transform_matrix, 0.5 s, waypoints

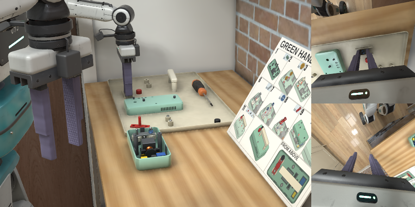R 323 -330 236, 0 0 -100, 52 85 0, 49. L 320 530 23, 0 0 -100, -25 97 0, 24. Base. Camera 529 -1031 574, -7 93 -36, 100 6 -3
right matrix: -0.853 0.523 -0.001 0.323 0.523 0.853 -0.001 -0.330 0.000 -0.001 -1.000 0.236; gripper: 0.049
left matrix: -0.969 -0.248 0.002 0.320 -0.248 0.969 0.000 0.530 -0.002 -0.001 -1.000 0.023; gripper: 0.024
base: 0.000 0.000 0.000

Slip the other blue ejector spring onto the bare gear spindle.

right matrix: -0.853 0.523 -0.001 0.323 0.523 0.853 -0.001 -0.330 0.000 -0.002 -1.000 0.236
left matrix: -0.967 -0.248 -0.062 0.320 -0.247 0.969 -0.014 0.530 0.064 0.002 -0.998 0.031
